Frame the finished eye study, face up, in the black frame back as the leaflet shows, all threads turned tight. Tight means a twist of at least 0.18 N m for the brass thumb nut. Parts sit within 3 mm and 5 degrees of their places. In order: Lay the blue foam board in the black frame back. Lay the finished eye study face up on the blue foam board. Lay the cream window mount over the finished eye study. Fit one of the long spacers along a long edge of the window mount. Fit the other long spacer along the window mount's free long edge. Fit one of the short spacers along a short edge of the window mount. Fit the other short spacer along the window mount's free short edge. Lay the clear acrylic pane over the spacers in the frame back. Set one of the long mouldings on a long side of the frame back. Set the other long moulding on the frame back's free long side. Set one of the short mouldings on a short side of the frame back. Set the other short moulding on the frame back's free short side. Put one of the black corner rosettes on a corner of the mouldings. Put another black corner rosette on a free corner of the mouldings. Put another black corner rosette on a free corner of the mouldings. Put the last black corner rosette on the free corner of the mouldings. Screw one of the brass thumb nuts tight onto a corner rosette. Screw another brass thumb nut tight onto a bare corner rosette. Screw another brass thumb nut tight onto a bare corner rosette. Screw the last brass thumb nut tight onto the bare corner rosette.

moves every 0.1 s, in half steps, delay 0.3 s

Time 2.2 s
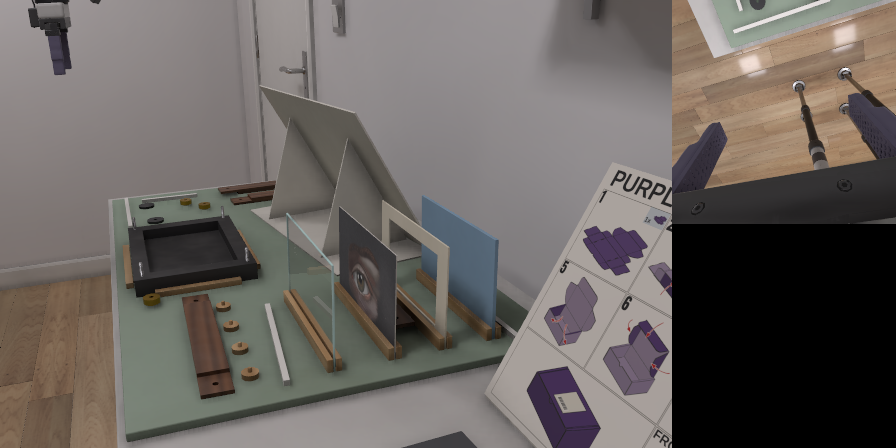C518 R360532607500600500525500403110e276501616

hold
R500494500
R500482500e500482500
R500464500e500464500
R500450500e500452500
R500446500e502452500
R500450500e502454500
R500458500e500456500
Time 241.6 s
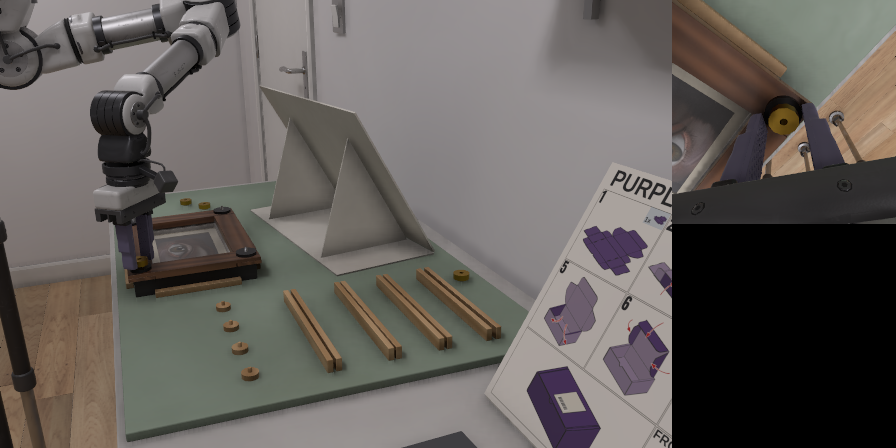C518 R419596503499600500473500404033e442505583

R500500500500382500500
R500500500500382500500
R500500500500382500500
R500500500500382500500
R500500500500382500500
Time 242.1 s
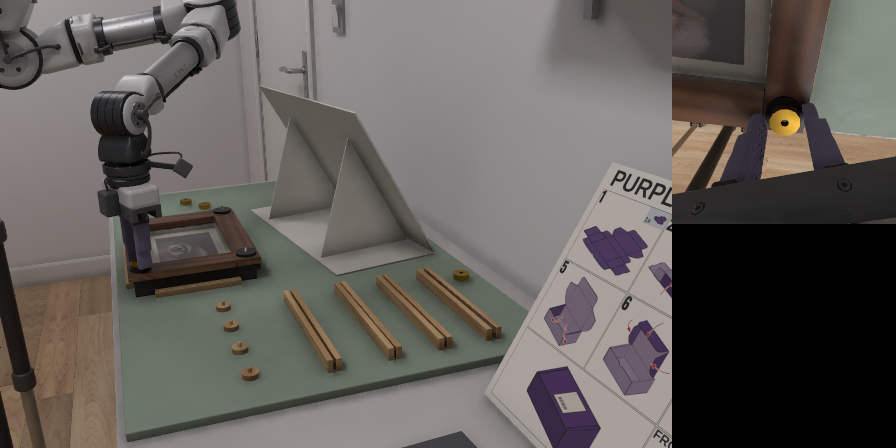C518 R419596503499600500569500427033e443506584

R500500500500382500500
R500500500500382500500
R500500500500382500500
R500500500500382500500
R500500500500382500500e501516504
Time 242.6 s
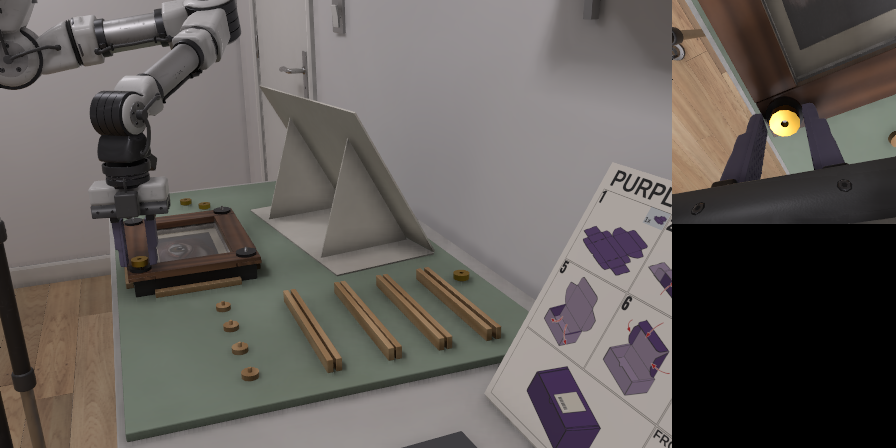C518 R419596503500600500597500523033e443508585

R500500500500382500500
R500500500500382500500
R500500500500382500500
R500500500500382500500
R500500500500384500493
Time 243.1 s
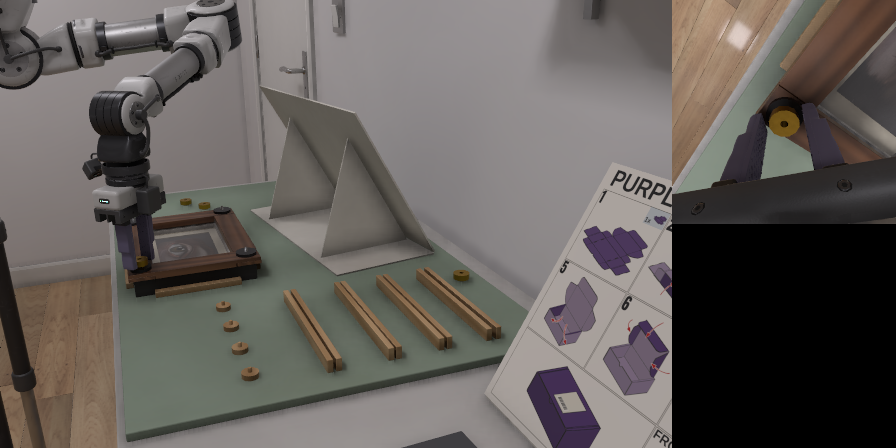C518 R419596503500600500530500596033e443511585

R500500500500384500500
R500500500500398500500
R500500500500472500500
R500500500500556500493
R500500500500604500500
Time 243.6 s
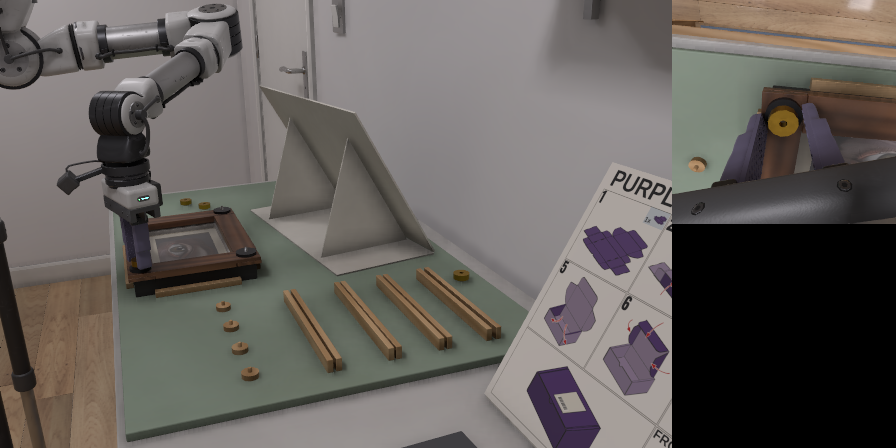C518 R419596503500600500434500575032e443514586

R500500500502614500500
R500500500500614500493
R500500500500614500500
R500500500500614500500
R500500500500614500500
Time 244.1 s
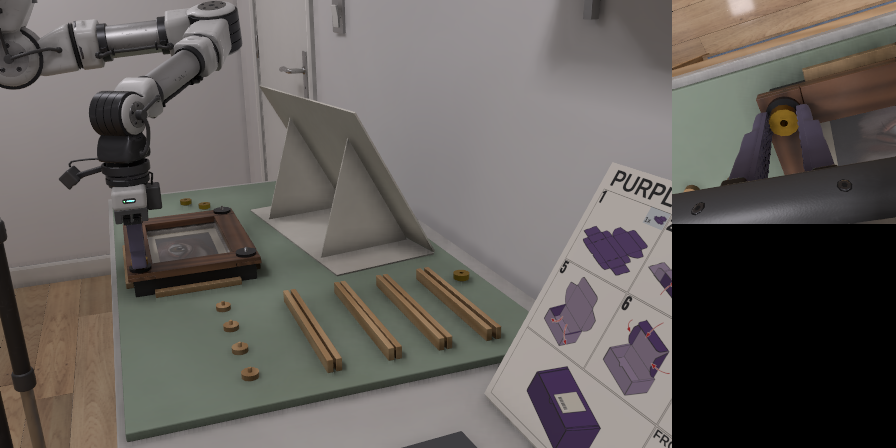C518 R419596503500600500485500599023e443513586

R500500500500614500500
R500500500500614500500
R500500500500614500500
R500500500500614500500
R500500500500614500500
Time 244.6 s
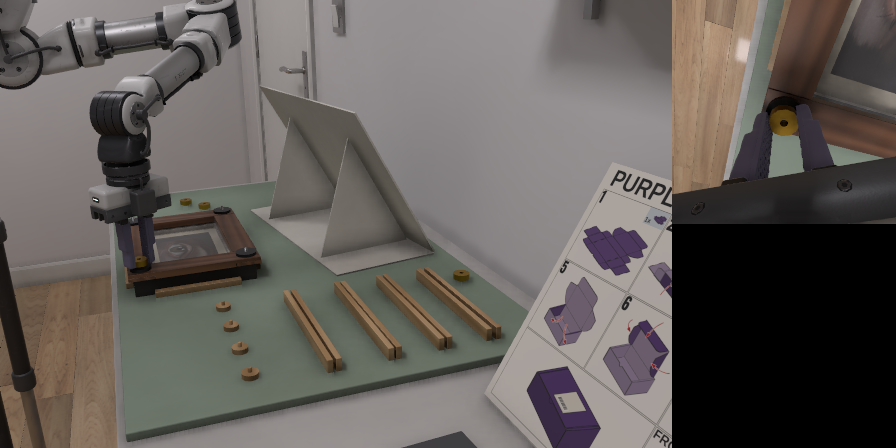C518 R419596503500600500575500566023e443510585

R500500500500614500500
R498500500500614500500
R498500500500614500500
R498500500500614500500
R500500500500614500500
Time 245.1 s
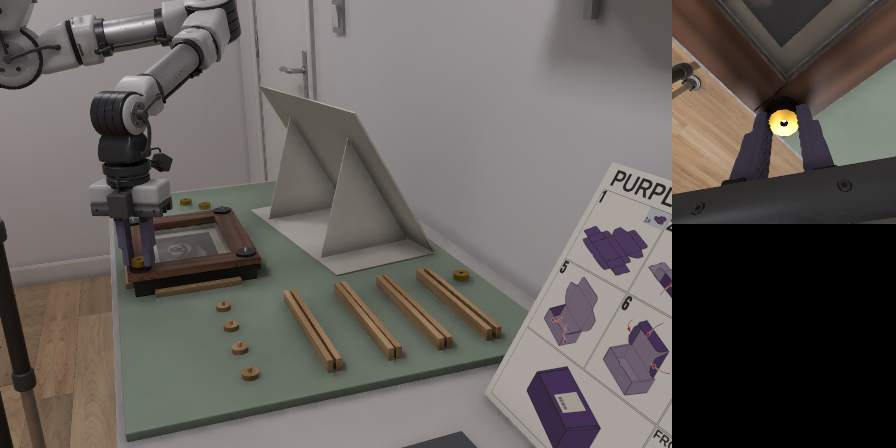C518 R419596503500600500596500472023e443508584

R500500500500614500500
R500500500500614500500
R498500500500614500500
R498500500500614500500
R498500500500614500500
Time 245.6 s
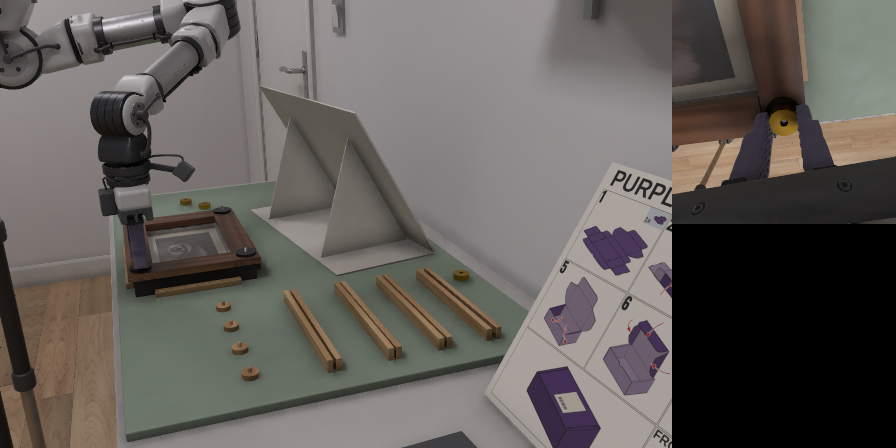C518 R419597503499600500528500404023e443506584

R500500500500614500500
R500500500500616500500
R500500500500618500500
R500500500500618500493
R500500500500608500500
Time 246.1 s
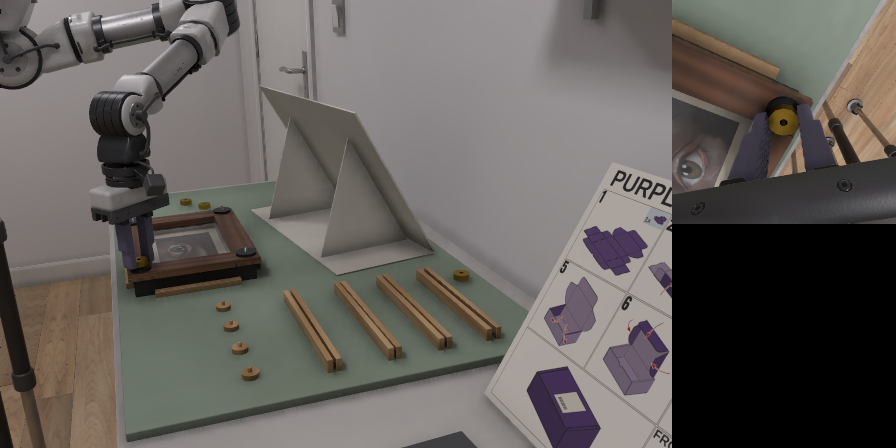C518 R419597503500600500435500424025e442505583

R500500500500570500500
R500500500500530500500
hold
R500500500500502500493
R500500500500502500504
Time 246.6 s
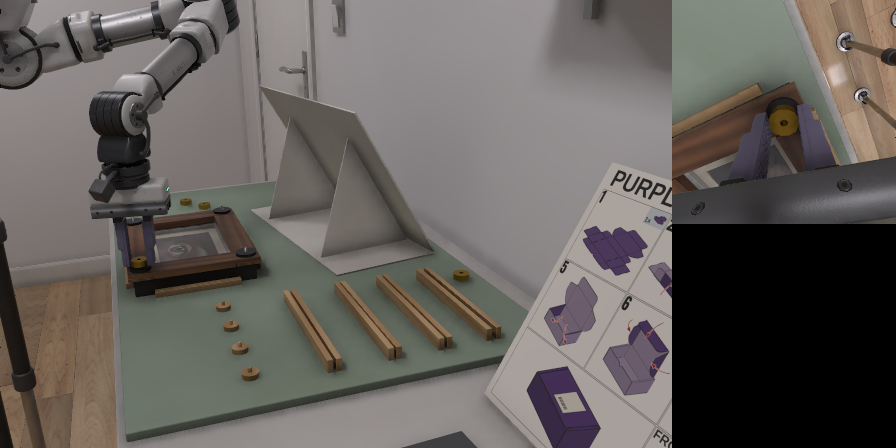C518 R419597503500600500400500495025e442503582

hold
hold
R500500500500500500510
R500500500500500500508
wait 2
R500500500500480500500
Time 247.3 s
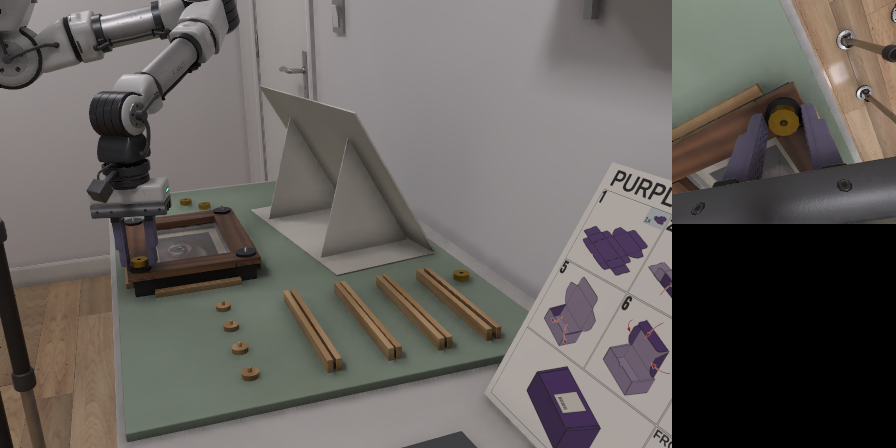C518 R419597503500600500400500496035e442503582

R500500500500442500500
R500500500500414500500
R500500500500404500500
R500500500500402500500
R500500500500400500500
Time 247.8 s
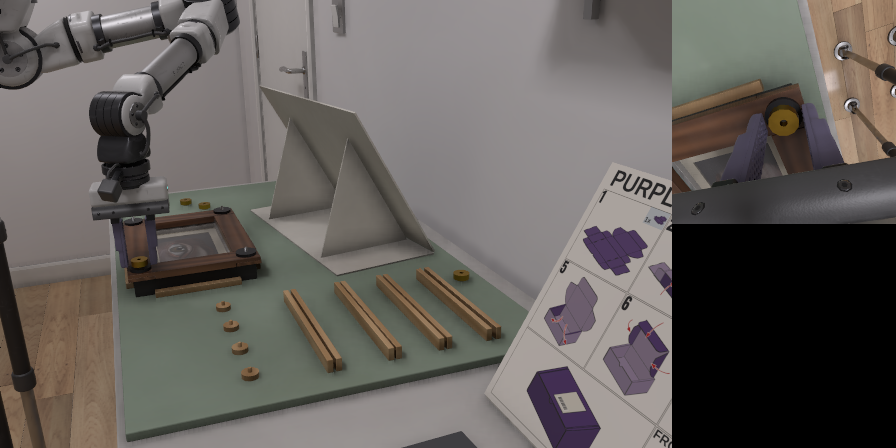C518 R419597503500600500404500471033e442504582

R500498500500400500500
R500498500500402500500
R500500500500402500493
R500500500500402500500
hold
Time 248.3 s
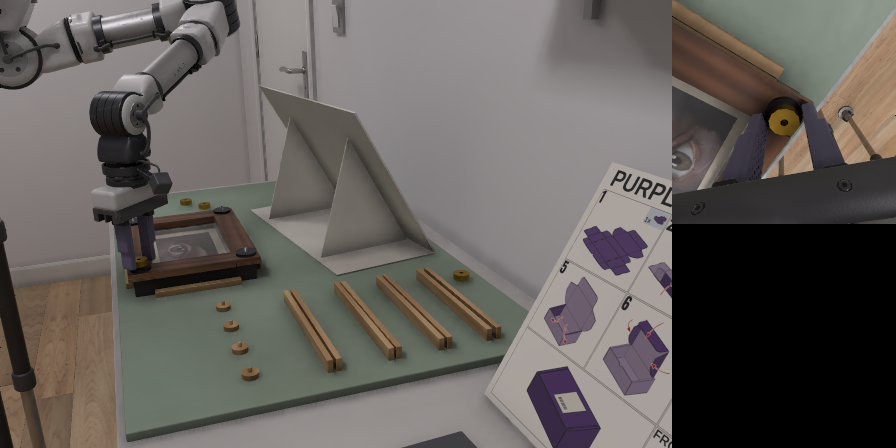C518 R419596503500600500461500408033e442505583

R500500500500514500500
R498500500500570500500
R498500500500590500493
R498500500500574500500
R500500500500538500493
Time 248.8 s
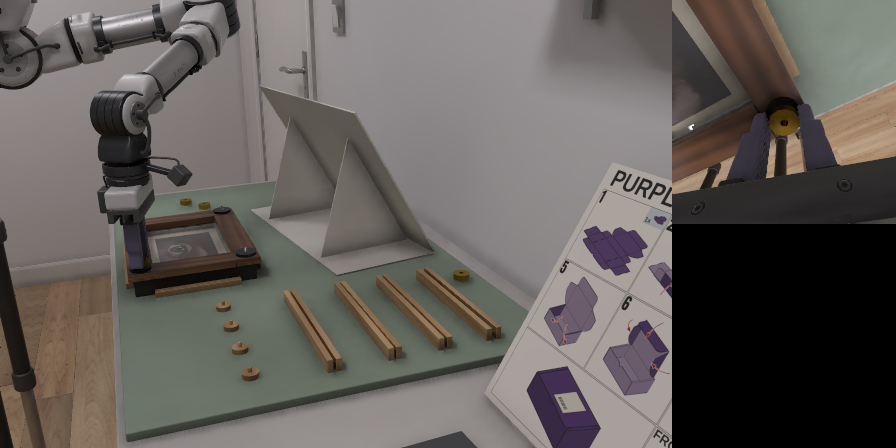C518 R419596503500600500497500400026e443505583

hold
R500500500500502500500
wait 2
R500500500500526500500
R500500500500546500500
R500500500500540500500
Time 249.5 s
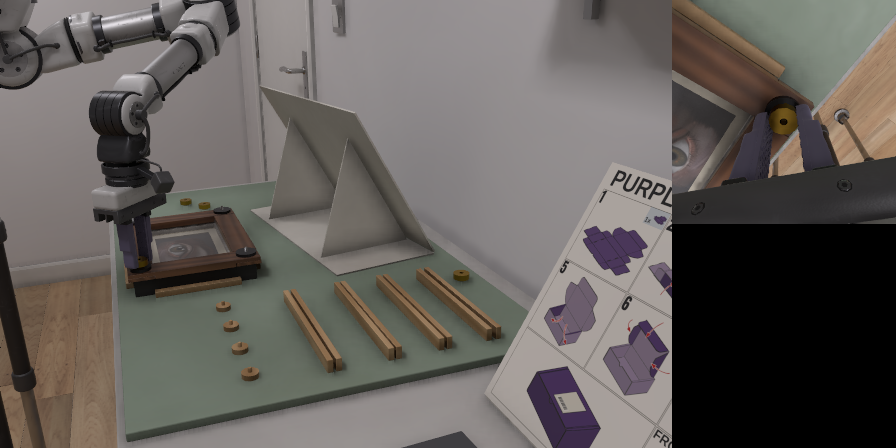C518 R419596503500600500457500410023e442505583

hold
hold
hold
R500500500500502500511
hold
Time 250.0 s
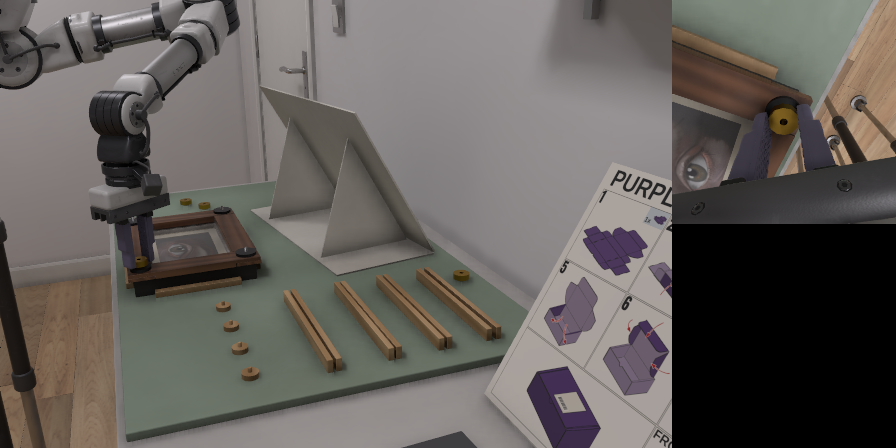C518 R419596503500600500439500421025e442504583

hold
hold
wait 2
R500500500500476500500
R500500500500432500500
R500500500500398500500
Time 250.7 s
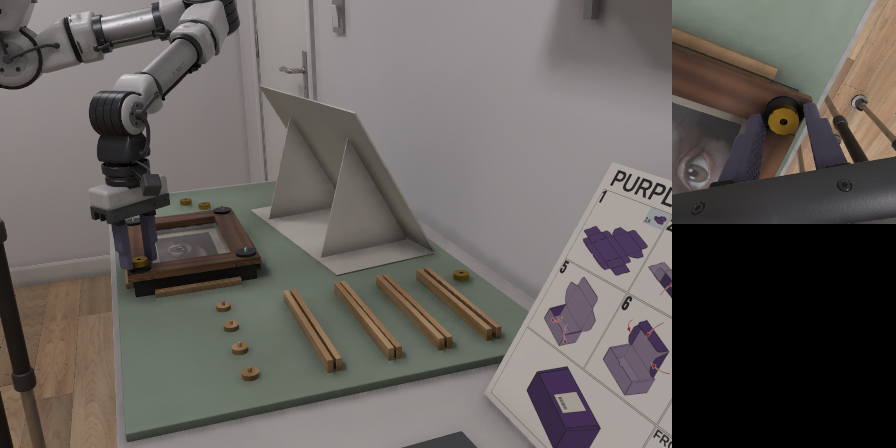C518 R419596503500600500438500422035e442504583

R500500500500386500500
R500500500500384500500
R500500498500384500500
R500500500500408500500
R500500500500452500500
